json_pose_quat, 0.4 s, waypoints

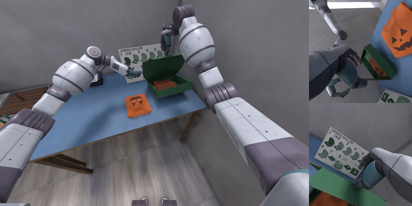R 960 -79 1127, 7 2 -100, 94 32 8, 40, tips 21 27 154, 30 88 155, 6 88 155. L 828 141 1037, 61 -62 -49, 72 69 2, 61, tips 22 -17 153, 30 -99 154, 6 -99 154. Base. Head 0 50. Camera 183 0 1456, 64 0 -77, 0 -100 0
{"right": {"position": [0.960, -0.079, 1.127], "rotation": [0.023, 0.581, 0.813, 0.031], "gripper": 0.040, "thumb": [0.021, 0.027, 0.154], "index": [0.030, 0.088, 0.155], "middle": [0.006, 0.088, 0.155]}, "left": {"position": [0.828, 0.141, 1.037], "rotation": [0.468, 0.344, 0.792, -0.188], "gripper": 0.061, "thumb": [0.022, -0.017, 0.153], "index": [0.030, -0.099, 0.154], "middle": [0.006, -0.099, 0.154]}, "base": [0.000, 0.000, 0.000], "head": [0.001, 0.874]}

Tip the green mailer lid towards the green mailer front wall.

{"right": {"position": [0.962, -0.079, 1.127], "rotation": [0.025, 0.581, 0.813, 0.033], "thumb": [0.021, 0.028, 0.154], "index": [0.030, 0.088, 0.154], "middle": [0.006, 0.089, 0.154]}, "left": {"position": [0.828, 0.141, 1.036], "rotation": [0.464, 0.341, 0.796, -0.187], "gripper": 0.062, "index": [0.030, -0.099, 0.155]}, "base": [0.000, 0.000, 0.001]}
